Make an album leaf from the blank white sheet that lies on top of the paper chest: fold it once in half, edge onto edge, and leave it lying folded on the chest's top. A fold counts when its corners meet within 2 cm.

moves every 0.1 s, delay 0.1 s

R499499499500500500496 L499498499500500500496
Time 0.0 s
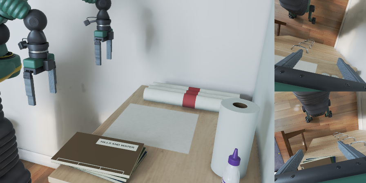C521 R419593473500600500531500595110e353484461 L463583567500600500531500595110e390488560

R503499493500495500500 L500498490500505500500
R510499484500487500497 L501499475500513500497
R516499475500482500500 L503500461500518500500
R520501469500481500496 L505501453500519500496
R520502469500481500500 L505502453500519499500
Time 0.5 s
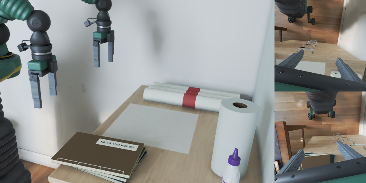C521 R425593466500600500512500599099e356486458 L465584556500600500549500587099e391488557

R518502472500481499497 L504503456500519499497
R516503475500481499500 L503505461500519500500
R515504477500481499496 L503507464500519500496
R515506478500481500500 L503509466500519500500
R514508479500481500500 L503511467500519500500
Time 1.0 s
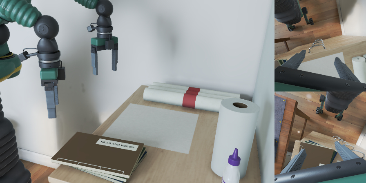C521 R435596452500600500477500597092e364492450 L468587534500600500576500565092e395492550

R513509480500481499500 L503513468499520499500
R512510481500481499500 L503514470499519499500
R511510482500481499500 L502515472500519500500
R511511483500481499500 L502517474500519500500
R510512485500481499500 L502518476499519499500
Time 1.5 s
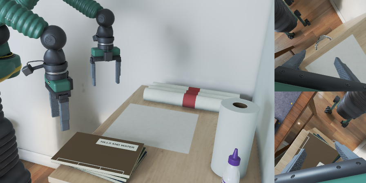C521 R442602442500600501444499583092e370500443 L471596518499600500594500534092e401499545

R509512486499482500500 L502518478500519499500
R508512488499481500500 L501518481500519500500
R507512489500481499500 L501519483500519500500
R505512490500481499500 L501518485499519499500
R504511492500481499500 L500517487499519499500
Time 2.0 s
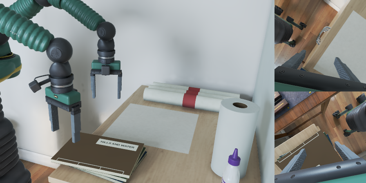C521 R448609435500600500419500559092e375509438 L472607508499600500600501499092e407507540

R503510494500481500500 L500515490500519499500
R503509496500482500500 L500514493500519500500
R501507498500486500500 L499510496500514500500
hold
hold
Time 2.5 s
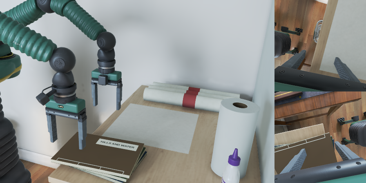C521 R450614433499600501405499531092e377515435 L473614503500600500595500469092e410513539

hold
hold
hold
hold
R498498500 L498498501
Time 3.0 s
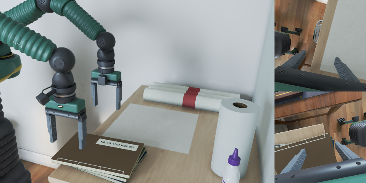C521 R450614433500600500405499532092e377515435 L473614503500600500595500469092e410513539

hold
R498497501
L499498500500501500500
hold
R499499500 B501501500
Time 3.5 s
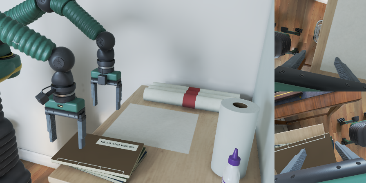C521 R449614433500600500405499532092e377514435 L473614503500600500595500468092e410513539

B505505500
B512513500
B519523500
B526531499
B533537499
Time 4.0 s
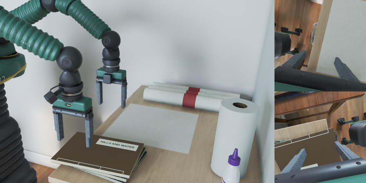C521 R457614436500600501405500532092e384515439 L480613507500600501595500468092e417513542

B538542500
B540546500
B542547499
B542547499
L498498500 B540545500
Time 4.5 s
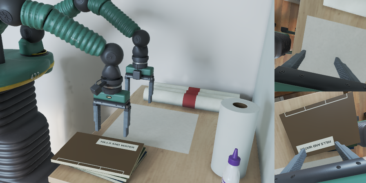C521 R486614454499600500405499532092e410515455 L509614524500600500595500468092e444513558

B537542500
B533537500
R497498499500500499500 B527531500
B520523500
B513514500
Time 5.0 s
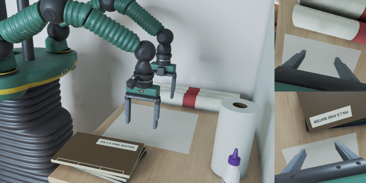C521 R510614468500600500405500532092e435514469 L533614539500600500595500468092e469513573

hold
hold
hold
hold
hold
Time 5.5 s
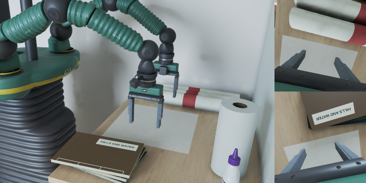C521 R511614468500600501405500532092e439514471 L535613539500600500595500468092e473512575

R501499503
hold
hold
hold
hold
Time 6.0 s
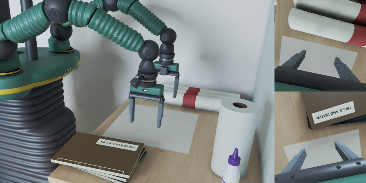C521 R512614469500600500405500532092e439514471 L535614540500600500595500468092e473513575

hold
R502514504 L502514504
R505528507500499500500 L504528507500499500500
R504531505 L503531506
R501524502 L501524503
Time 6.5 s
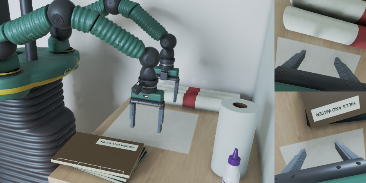C521 R513622471500600500405500531092e442518472 L536622541500600500595500469092e475516575

R499512501 L499512501
hold
L498498500
hold
R499499500 L499500500
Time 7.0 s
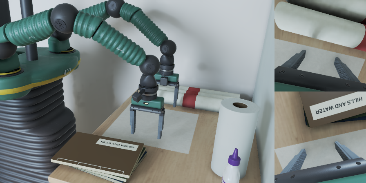C521 R513627471500600500405500531092e443522472 L537627541500600500595500469092e477520575

R496503500 L496504500
R493507500 L493508500
R494509500 L494509500
R497509500 L497509500
R499508500 L499507500
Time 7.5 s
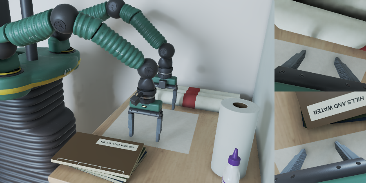C521 R512630471500600500405500531092e443522471 L535631541500600500595500469092e477520574

R500506500 L499505500
R499503500 L499503500
R498501500 L498502500
R498500500
R499500501 L499500501
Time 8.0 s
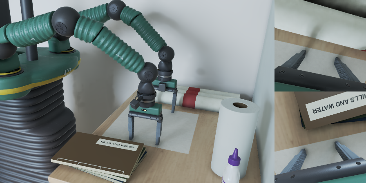C521 R512633471500600500405500531092e444524471 L535634541500600500595500469092e477522574

hold
L499499500500500500497
R499499500 L499499500
hold
R499499500500500500497
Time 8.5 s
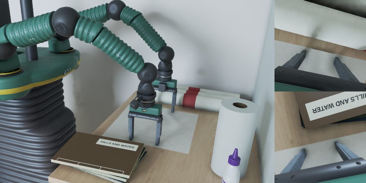C521 R512634471500600500405500531092e444524472 L535634541500600500595500469089e478523574

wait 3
L499500501
hold
L499501500
hold
hold
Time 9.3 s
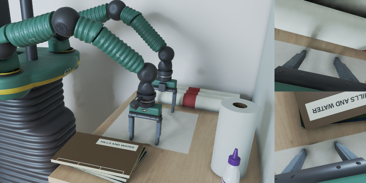C521 R512634471500600500405500531089e444524472 L535634541500600500595500469089e478523574

hold
R499499499 L499500501
L499500502
R499499498 L500500503
R498499498500500500497 L500500503500500500497
R498499498 L500500503500500500496
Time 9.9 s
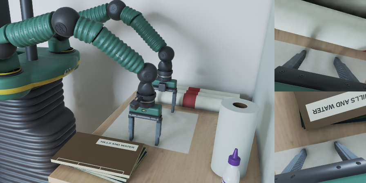C521 R512634470500600500405500531088e444524471 L535634542500600500595500469089e478523574

L500500503
R499499499
hold
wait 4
R499499500500500500497 L500500503500500500497
L500500503500500500508
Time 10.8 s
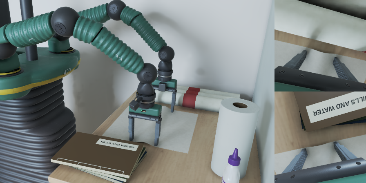C521 R511634470500600500405500531086e444524471 L535634542500600500595500469085e478523575

L500500503501500500508
R499499500499500500497 L499500502501500500508
hold
R499499500500500500497 L499500501500500500497
hold
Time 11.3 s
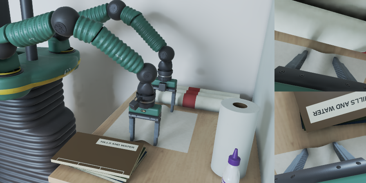C521 R511634469500600500405500531077e444524471 L535634543500600500595500469078e478523575

R500499500500500500497 L499500501500500500497
hold
R499499500500500500497 L499500501500500500497
hold
R499499500500500500497 L499500501500500500497
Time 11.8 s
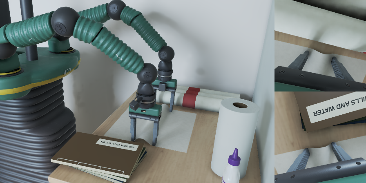C521 R511634469500600500405500531071e444524471 L535634543500600500595500469072e478523575

hold
R499499500500500500497 L499500501500500500497
hold
R499499500500500500497 L500500501500500500497
hold
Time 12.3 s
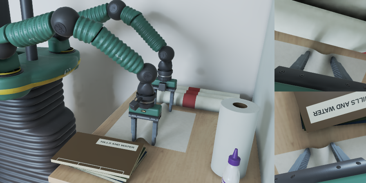C521 R511634469500600500405500531062e444524471 L535634543500600500595500469064e478522575

R499499500500500500497 L499500501500500500497
hold
R499499501500500500497 L499500501500500500497
hold
R499499500500500500497 L499500501500500500497
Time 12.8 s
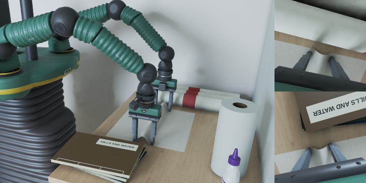C521 R511634469500600500405500531056e444524471 L535634543500600500595500469058e478523575

hold
R499499500500500500497 L499500500500500500497
hold
R499499500499500500497 L499500501500500500497
hold
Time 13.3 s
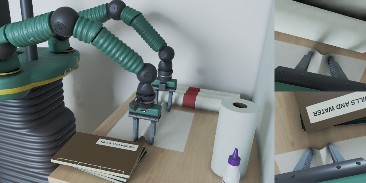C521 R511634469500600500405500531048e444524471 L535634543500600500595500469049e478523575

R500499500500500500497 L499500501500500500497
hold
R499499501500500500497 L499500500500500500497
hold
R499499501500500500497 L499500500500500500497
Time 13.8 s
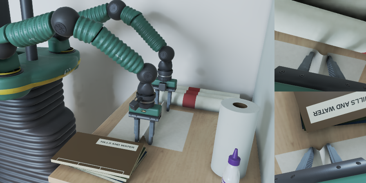C521 R511634469500600500405500531042e444524471 L535634543500600500595500469044e478523575

hold
R500499500500500500497 L499500500500500500497
hold
R499499500500500500497 L499500500500500500497
hold
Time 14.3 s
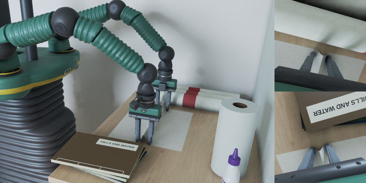C521 R511634469500600500405500531033e444524471 L535634543500600500595500469035e478523575

R499499501500500500497 L499500501500500500497
hold
R499499500500500500497 L499500500500500500497
hold
R499499500500500500497 L499500500500500500497
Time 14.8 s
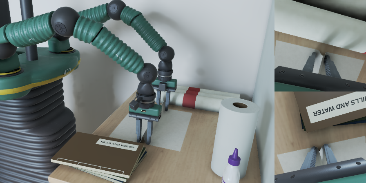C521 R511634469500600500405500531027e444524471 L535634543500600500595500469029e478523575

hold
R499499500500500500497 L499500501500500500497
hold
R499499500500500500497 L499500500500500500497
hold
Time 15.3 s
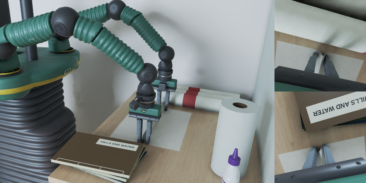C521 R511634469500600500405500531018e444524471 L535634543500600500595500469020e478523575

R499499500500500500497 L499500501500500500497
hold
R500499501500500500497 L499500501500500500497
hold
R499499500500500500497 L499500500500500500497
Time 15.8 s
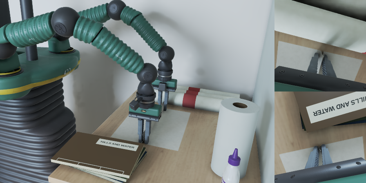C521 R511634469500600500405500531012e444524471 L535634543500600500595500469015e478523575

hold
R499499500500500500497 L499500500500500500497
hold
L499500501500500500497
hold
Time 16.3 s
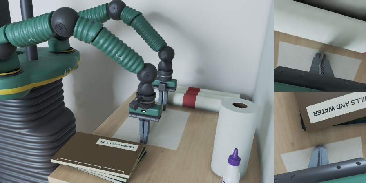C521 R511634469500600500405500531002e444525471 L535634543500600500595500469002e478523575

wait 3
L499500501500500500496
hold
hold
Re503500507
Re505498514
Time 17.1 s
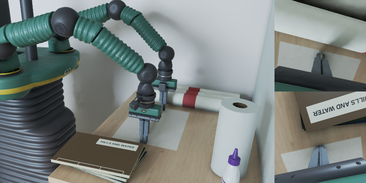C521 R511634469500600500405500531002e444525471 L535634543500600500595500469002e478523575

R499500501e505498516
R499497500e503498513 L499497501
R499490500 L499491501
R499480499499500498500 L500481501500500498500
R500471499498500494500 L501471501498500494500
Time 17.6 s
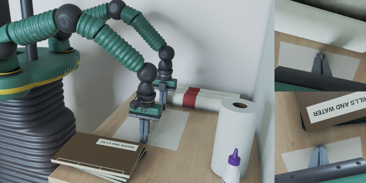C521 R511632469500600500405500531002e445522477 L536633543500600500595500469002e477522575

R502464498496500489500 L503464501496500489500
R505459497495500485500 L506459499495500485500
R509458495494500483500 L510457498495500483500
R514459493493500482500 L515458496494500482500
R518462492493500482500 L519462495494500481500
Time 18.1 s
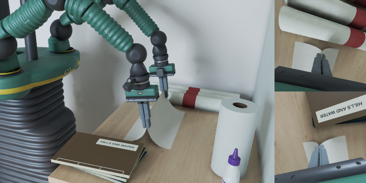C521 R514614468521598494407522530002e435503480 L538615542520598493593478470002e468504579

R522466491493500481500 L523466494493500481500
R524471490493501481500 L525471493493500480500
R524477490493501481500 L526477492494500480500
R523484490493500481500 L526484492494499480500
R522491491493500481500 L523491493493499481500
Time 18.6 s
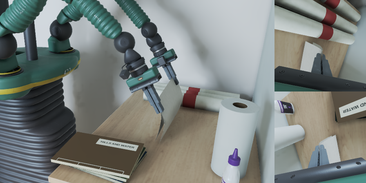C521 R526598464552584483421555526002e429494487 L550599538552584482579445474002e459494577

R518498492493500482500 L519497494493500481500
R513502495494500483500 L514502496494500483500
R508503496495500486500 L509502498496500486500
R503501498496500492500 L503500500498499491500
hold
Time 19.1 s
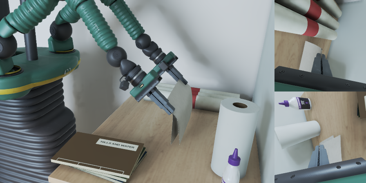C521 R535598462574562476441578520002e435499503 L559598535574563475560422481002e455498559

hold
R498499499500501500500
L500499501
hold
hold
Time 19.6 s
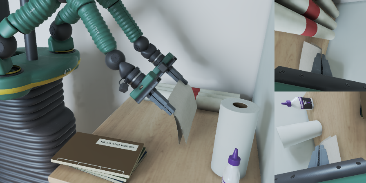C521 R535598461576560475443580519002e436501506 L559598535576560475557420482002e454500556

hold
hold
hold
hold
hold
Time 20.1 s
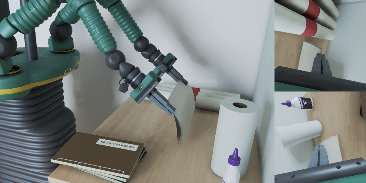C521 R535598461576560475443580519002e436501506 L559598535576560475557420482002e454500556

R494505500 L496505503
R489511502 L491511505
R481513506e500501500 L482513508
R473512508e496496497 L473512511501500500500
R466511510e494493498 L466510513
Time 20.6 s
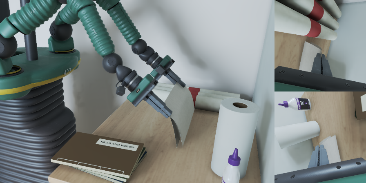C521 R532602463576560475443580519002e436501507 L556602536576560475557420482002e454501554

R463511512e495493499 L464511514
R463512512e496495499 L464512514
R465515511e499498498 L466515513
R469518510e503504499 L470518512e501505495
R472521509e508509502 L473521511e508508499
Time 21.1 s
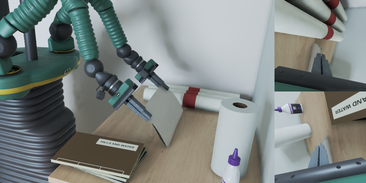C521 R514609468576560475443580519002e433498506 L538609542576560475557420481002e449499550

R477525507e513516504 L478525509e512514497
R483527505e516520499 L484527507e513520491
R489527503 L489527505
R492526501 L493526503
R495522500 L496522502
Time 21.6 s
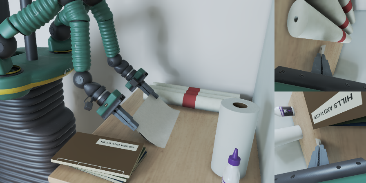C521 R504621472576560475443580518002e439506507 L528622545576560475557420481002e454507547

R497517500 L498516502
R498511500 L499511502
R498507500 L499507502
L499504502
hold
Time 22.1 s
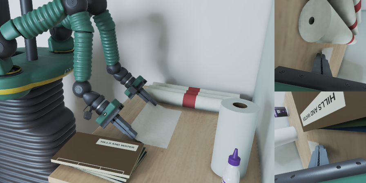C521 R503630472576560475443580518002e444513508 L527630546576560475557420481002e458515544

R499500499
hold
hold
R500497500500500500508 L500497500500499500510
R501495500500500500516 L501496499500499500516
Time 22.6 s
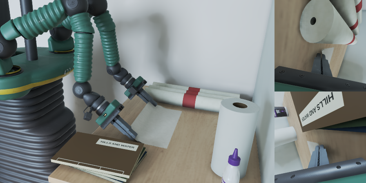C521 R503630472576560475443580518002e444514508 L527631546576560475557420481002e458516544

R503495503 L500495496
R504495503500500500509 L500495495500500500509
R504495502 L501495496
R502495501 L501495497
R497495502 L497495500
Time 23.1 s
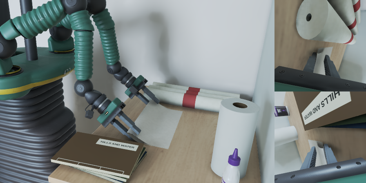C521 R505629472576560475443580518027e443512508 L528629544576560476557420481027e457514544

R490494504 L490494503
R484492506501500502500 L484492505500501502500
R481490507502500504500 L481490506501501504500
R480488507503500507500 L480488507502500507500
R481486506503500510509 L481486507504500510509
